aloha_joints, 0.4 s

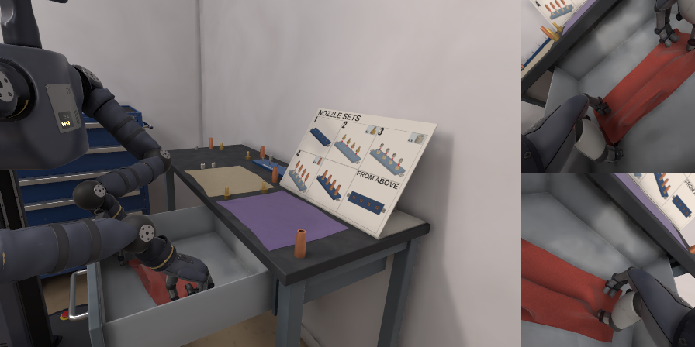R joints 16 62 -50 115 31 -45 34, 429 -253 667, -3 -2 -100, 93 38 -4, 30, tips 15 25 124, 24 69 125, 6 69 125, -10 40 66, -22 39 60. L joints 44 -2 -106 105 16 -115 129, 281 -74 667, -4 -2 -100, -93 -37 5, 68, tips 15 -6 125, 23 -87 126, 6 -92 125, -10 -40 66, -22 -39 59. Torso joints 614. Base. Camera 496 -831 1147, 15 94 -30, 99 -14 3
[0.769, -0.030, -1.846, 1.833, 0.284, -2.001, 2.244, 0.71, 0.015, -0.006, 0.125, 0.023, -0.087, 0.126, 0.006, -0.092, 0.125, -0.010, -0.040, 0.066, -0.022, -0.039, 0.059, 0.272, 1.073, -0.879, 2.006, 0.537, -0.791, 0.597, 0.31, 0.015, 0.025, 0.124, 0.024, 0.069, 0.125, 0.006, 0.069, 0.125, -0.010, 0.040, 0.066, -0.022, 0.039, 0.060, 0.614, 0.000, 0.000, 0.000]

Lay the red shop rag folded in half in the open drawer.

[0.759, -0.039, -1.849, 1.833, 0.283, -2.008, 2.249, 0.68, 0.015, -0.006, 0.125, 0.023, -0.087, 0.125, 0.006, -0.085, 0.125, -0.010, -0.040, 0.066, -0.021, -0.039, 0.060, 0.272, 1.074, -0.879, 2.006, 0.538, -0.791, 0.597, 0.31, 0.015, 0.025, 0.124, 0.024, 0.069, 0.125, 0.006, 0.069, 0.125, -0.010, 0.040, 0.065, -0.021, 0.039, 0.059, 0.613, 0.000, 0.000, 0.000]
